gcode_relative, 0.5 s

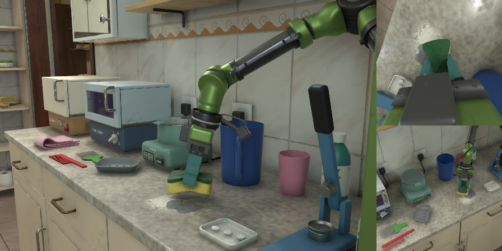R 449 63 54, 17 17 -97, 71 -70 0, 39. Camera -161 539 313, 78 -60 -18, -61 -79 -1

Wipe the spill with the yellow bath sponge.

G91 G1 X-4.1 Y4.3 Z-28.2 A0.0 B0.0 C0.0 S37.6
